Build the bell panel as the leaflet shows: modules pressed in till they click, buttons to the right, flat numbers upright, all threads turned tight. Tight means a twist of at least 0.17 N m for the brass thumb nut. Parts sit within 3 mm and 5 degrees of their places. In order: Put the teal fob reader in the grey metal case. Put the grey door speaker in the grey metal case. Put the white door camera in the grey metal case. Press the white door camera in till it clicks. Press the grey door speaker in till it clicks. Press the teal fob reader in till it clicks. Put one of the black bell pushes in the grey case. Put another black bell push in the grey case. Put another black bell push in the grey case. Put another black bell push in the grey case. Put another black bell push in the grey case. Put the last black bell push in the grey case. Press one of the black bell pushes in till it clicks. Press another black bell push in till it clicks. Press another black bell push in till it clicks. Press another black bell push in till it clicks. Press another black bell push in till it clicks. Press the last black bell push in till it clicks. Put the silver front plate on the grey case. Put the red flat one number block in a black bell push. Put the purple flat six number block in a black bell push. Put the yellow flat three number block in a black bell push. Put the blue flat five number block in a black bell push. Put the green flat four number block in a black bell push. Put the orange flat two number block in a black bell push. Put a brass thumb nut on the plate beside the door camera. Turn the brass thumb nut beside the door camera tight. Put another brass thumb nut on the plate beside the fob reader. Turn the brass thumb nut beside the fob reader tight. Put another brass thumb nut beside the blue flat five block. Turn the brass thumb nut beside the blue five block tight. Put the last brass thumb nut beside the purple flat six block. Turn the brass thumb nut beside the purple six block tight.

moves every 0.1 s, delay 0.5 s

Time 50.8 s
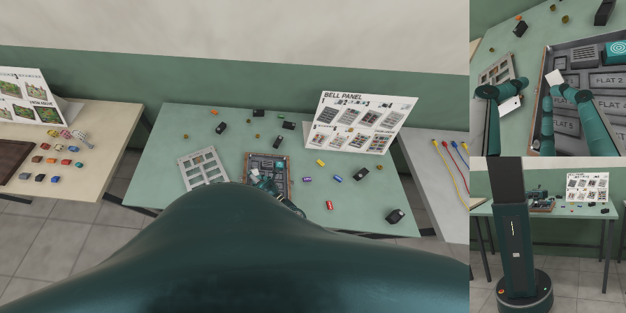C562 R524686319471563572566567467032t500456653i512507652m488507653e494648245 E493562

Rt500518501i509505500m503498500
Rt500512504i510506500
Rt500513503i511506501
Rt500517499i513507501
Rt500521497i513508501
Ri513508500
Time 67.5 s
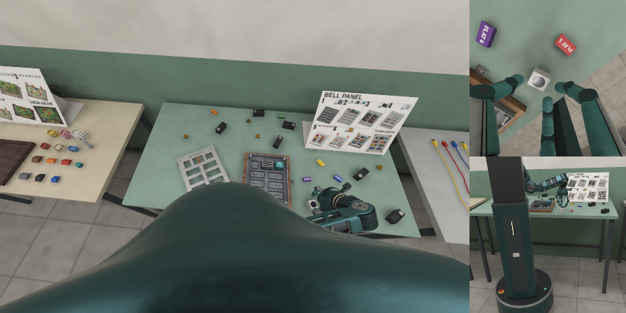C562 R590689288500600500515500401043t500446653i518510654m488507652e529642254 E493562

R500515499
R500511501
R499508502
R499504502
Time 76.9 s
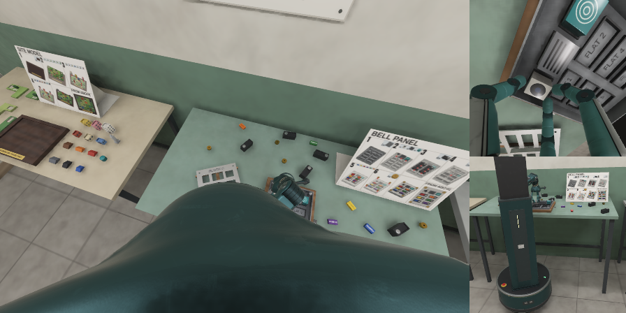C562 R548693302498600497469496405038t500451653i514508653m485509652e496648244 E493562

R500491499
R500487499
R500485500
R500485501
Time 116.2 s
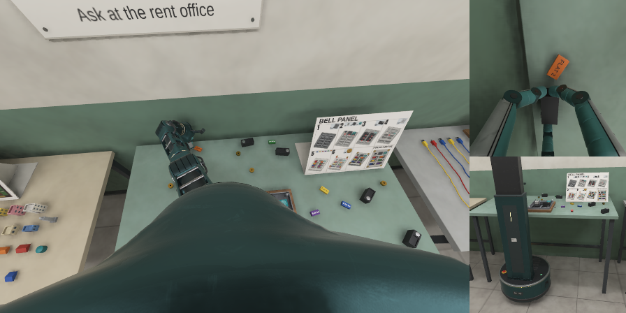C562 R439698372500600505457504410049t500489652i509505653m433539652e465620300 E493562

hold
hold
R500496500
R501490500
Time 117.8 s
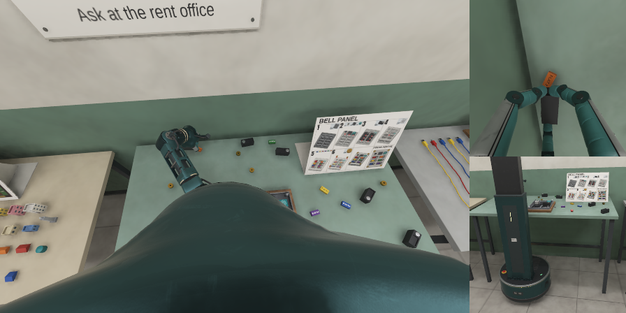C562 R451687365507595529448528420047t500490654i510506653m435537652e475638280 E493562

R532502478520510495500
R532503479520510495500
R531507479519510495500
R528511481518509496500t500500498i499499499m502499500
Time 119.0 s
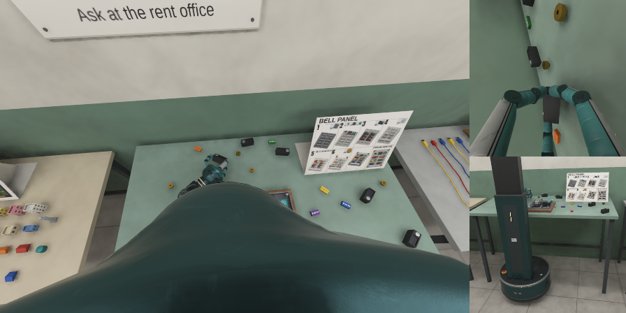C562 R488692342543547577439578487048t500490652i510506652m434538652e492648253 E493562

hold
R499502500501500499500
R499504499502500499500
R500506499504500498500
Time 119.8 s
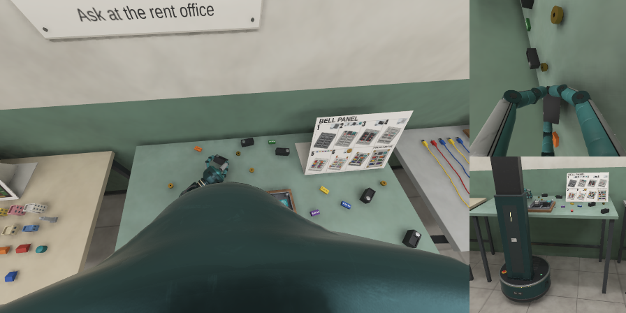C562 R488694342544545578439579489047t500490652i510506653m436537652e491648254 E493562

R499502496497500501500
R499501498498500501500t500500502i499499499m503499502
R500501499i498499499m504498503
R500501500t500500503i497499498m506497503
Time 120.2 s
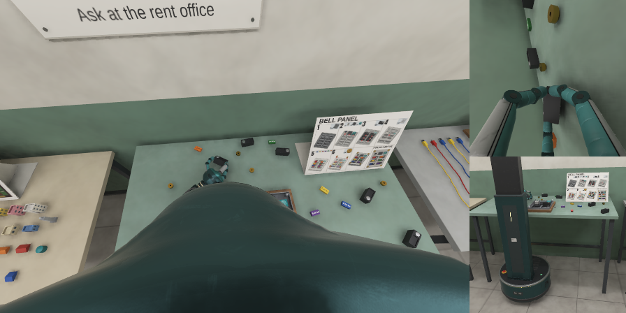C562 R488696341545541579441580492047t500490652i510506653m436537652e489647256 E493562

Rm509495503
Rt500501500i497498498m511494502
Rt500502497m511494501
hold
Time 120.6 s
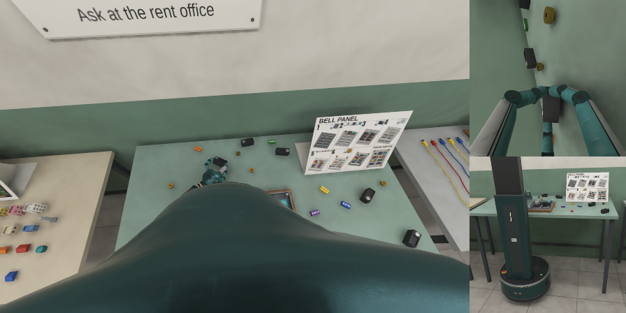C562 R487696340544544578440579490048t500490653i510506653m434538652e489647255 E493562

hold
Rt500490500i506504500m497502501
Rt500486499i509505499m501499503
Rt500486499m505497504
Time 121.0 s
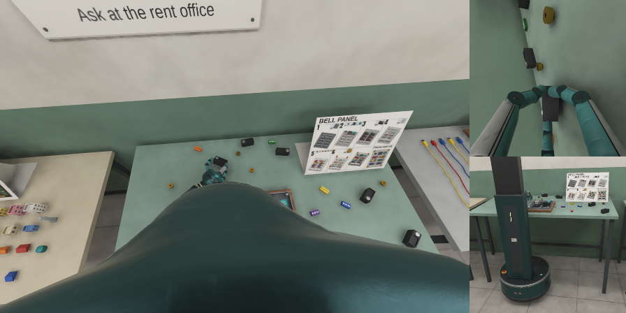C562 R487697340544544578439579490047t500489655i508505652m436537653e490647255 E493562

Rt500496500i505503500m498501501
Rt500504501i499500501m492505498
Rt500506501m491505497
Rt500505501i497498501m494504498
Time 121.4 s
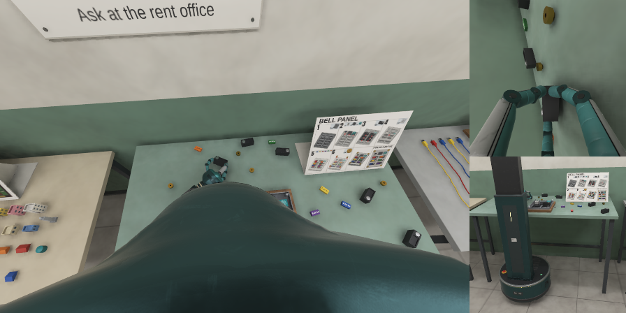C562 R487697340544544578440579489052t500485652i511506652m435538653e490647255 E493562

Rt500503500
hold
hold
R497497495
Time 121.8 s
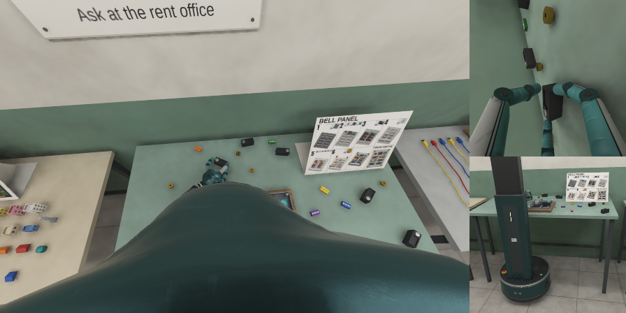C562 R487697340544544578440579490062t500479652i516509652m431540654e490647255 E493562

R494493490
R493485486
R493478486
R494477488t500501500
R496483492
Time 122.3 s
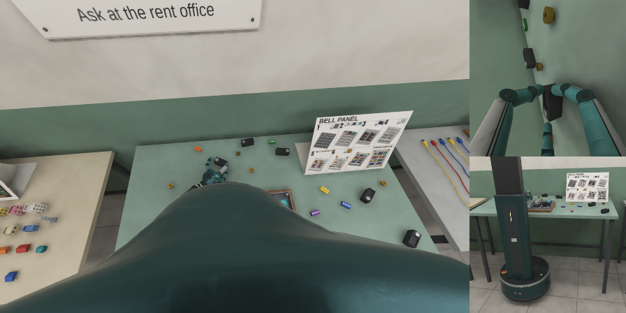C562 R487697340544544578440579490062t500483653i514508652m427542653e490647255 E493562

R498491496
hold
hold
hold
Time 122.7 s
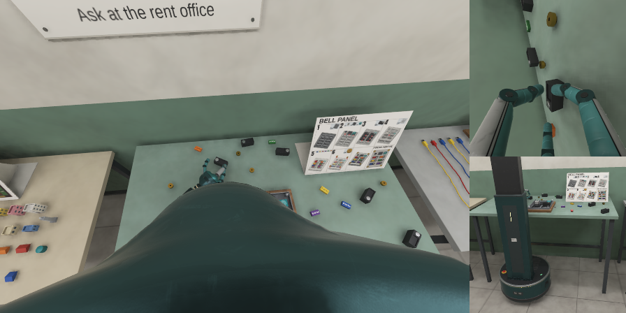C562 R484691335544544578440579489061t500483653i514508652m427542653e493648251 E493562

hold
hold
hold
R500492501500504507500
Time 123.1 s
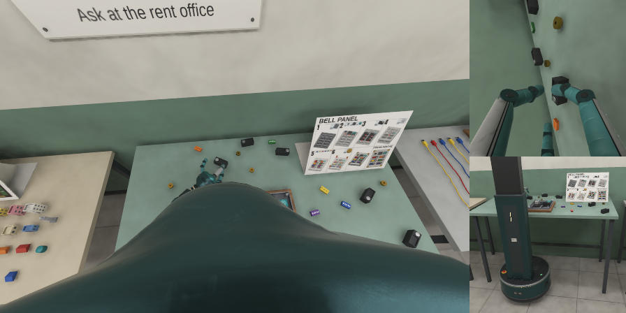C562 R483686332544544578440579489061t500484653i514508652m427542653e495648249 E493562

R499484503500509515500
R500483506502516527500
R501488509503521537500
R501494513505524543500
R502499516506524544500
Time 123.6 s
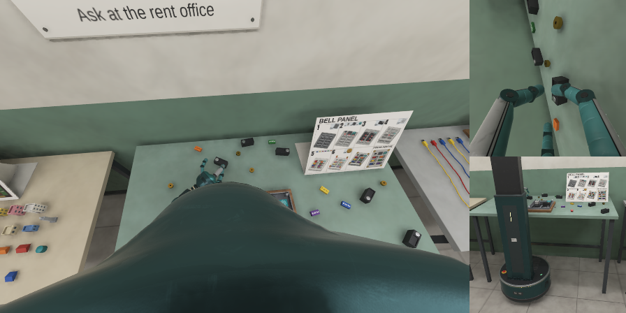C562 R483686332544545578439579490061t500484653i514508652m427542653e495648249 E493562

R502503517508523543500
R501506517509523542500
R500507516510526540500
R499507515511528538500
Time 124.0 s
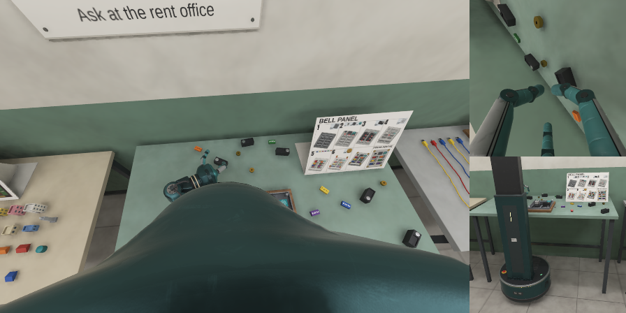C562 R483681335539561569412546510061t500484653i514508652m427542653e493648252 E493562

R497504516511531536500
R496502516510533535500
R496499515508534533500
R497498514505536531500
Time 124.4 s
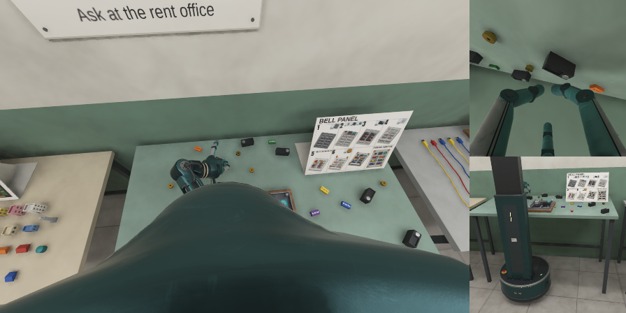C562 R483683342521571567411485543061t500484653i514508652m427542653e492648256 E493562

R497498513502537529500
R497499511499538528500
R497500508495538527500
R497501507491539527500
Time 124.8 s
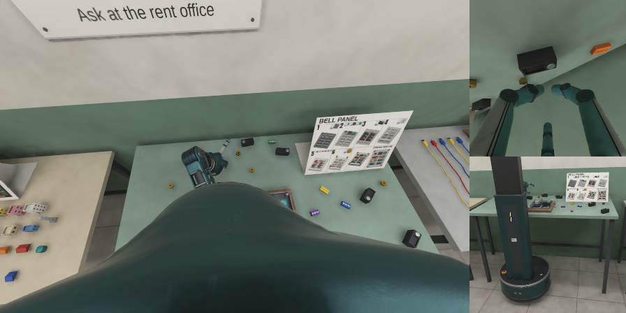C562 R482684349516569570458440568061t500484653i514508652m427542653e492647261 E493562

R498501505487539525500
R499500504483538524500
R501497506479537523500
R502495510477537522500
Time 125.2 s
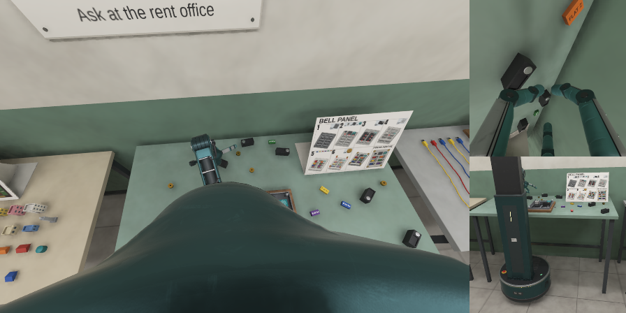C562 R481684354522576561524435572061t500484653i514508652m427542653e491645269 E493562

R502497514480536519500
R501501514484532515500
R500502509491520509500
R500500503497508504500
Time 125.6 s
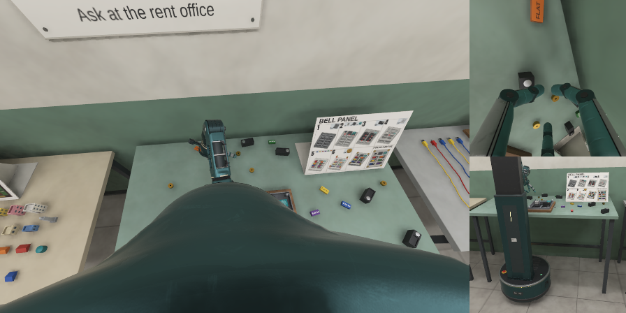C562 R480684355518593532578466552061t500484653i514508652m427542653e493641280 E493562

hold
hold
B499500500
B490500500
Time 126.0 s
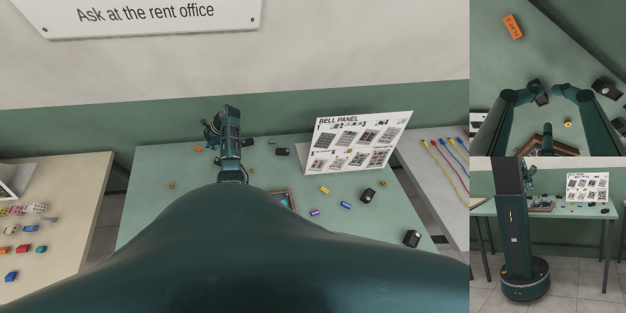C562 R480684359501600500599498513061t500484653i514508652m427542653e497634294 E493562

B475500500
R500499498 B460500500
B451500499
B449500499
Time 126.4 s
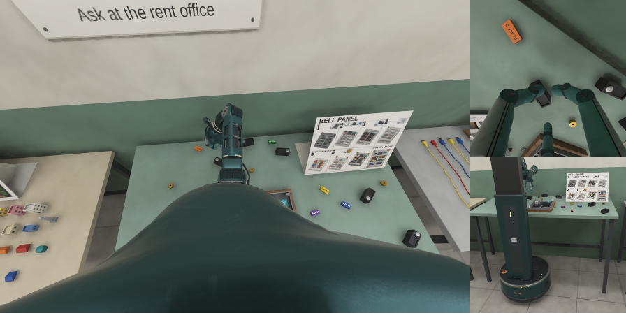C562 R480684360500600500600500510061t500484653i514508652m427542653e498633296 E493562

B455500499
B469500500
hold
hold
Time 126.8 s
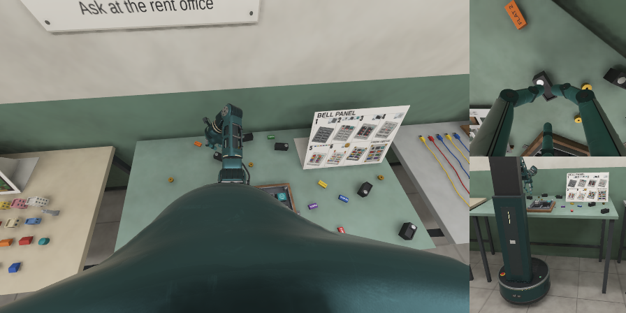C562 R480685359500600499600500510061t500484653i514508652m427542653e498633297 E493562

hold
hold
hold
hold
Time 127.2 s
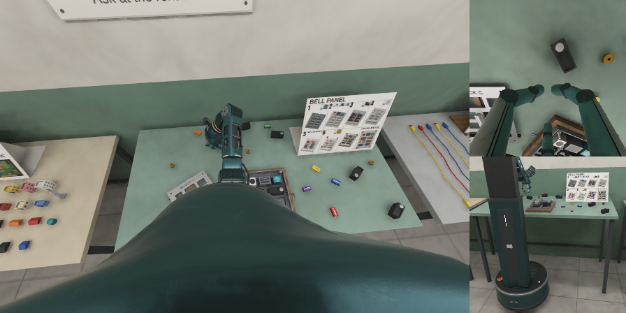C562 R480683361500600501600500510061t500484653i514508652m427542653e498633299 E493562

hold
hold
hold
hold
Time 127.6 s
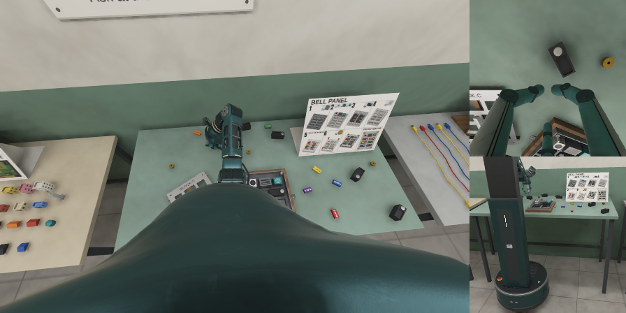C562 R480684359500600499600500510061t500484653i514508652m427542653e498633295 E493562

R500499500
R498499506
R495501516
R491505526
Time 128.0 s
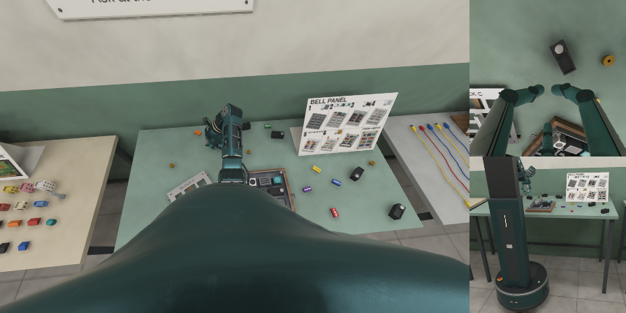C562 R480684360500600500600500510061t500484653i514508652m427542653e498633296 E493562

R490509529
R493512521
R497513509
R500508501
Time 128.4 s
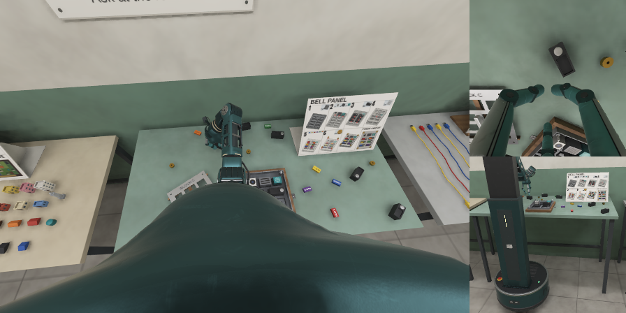C562 R479684362500600500600500510061t500484653i514508652m427542653e498632297 E493562

hold
R500500500
hold
hold
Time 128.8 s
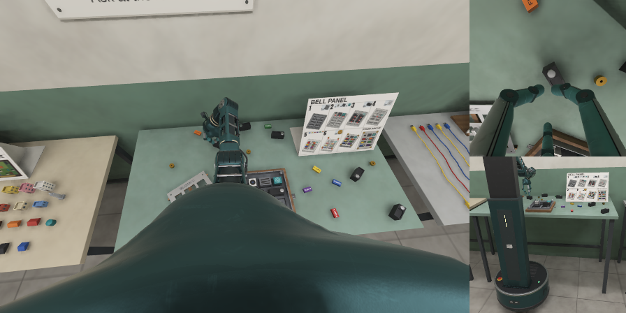C562 R476688370500600499600500510061t500484653i514508652m427542653e496623306 E493562

hold
hold
Rt500492500i510506500m502499499
Ri510506499m511494503
